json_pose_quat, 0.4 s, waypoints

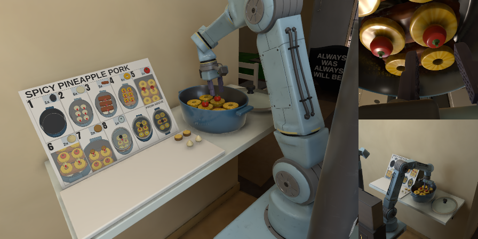R 466 -97 113, -17 0 -98, -1 -100 0, 38. Camera -124 479 432, 73 -50 -46, -61 -79 -11
{"arm": {"position": [0.466, -0.097, 0.113], "rotation": [0.001, -0.996, 0.006, 0.087], "gripper": 0.038}}

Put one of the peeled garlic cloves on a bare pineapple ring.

{"arm": {"position": [0.426, -0.004, 0.132], "rotation": [0.008, -0.974, 0.213, 0.069]}}
